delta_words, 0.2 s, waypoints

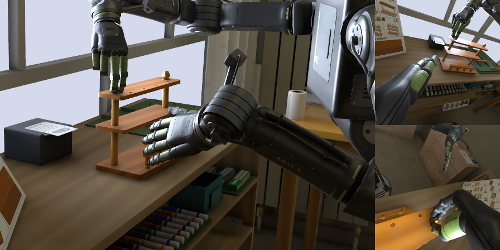R -142 270 1316, 1 100 1, 26 1 -97, 9, tips 14 34 124, 24 56 125, 7 60 125, -10 40 59, -21 40 53. L 49 311 1043, 35 57 74, 92 -7 -38, 30, tips 56 -104 74, 27 -144 97, 4 -154 102, -18 -145 98, -40 -123 85. Base. Camera 469, 2 26 97, 100 -6 0

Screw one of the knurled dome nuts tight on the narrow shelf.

R right 2 down 1 away 1 cw 46 tipleft 1 close 9t503510498i499495498m499495498r500501498l500501499 L away 1 tipaway 0 close 1t501501501i500500500r500500500l500500499 B500500500
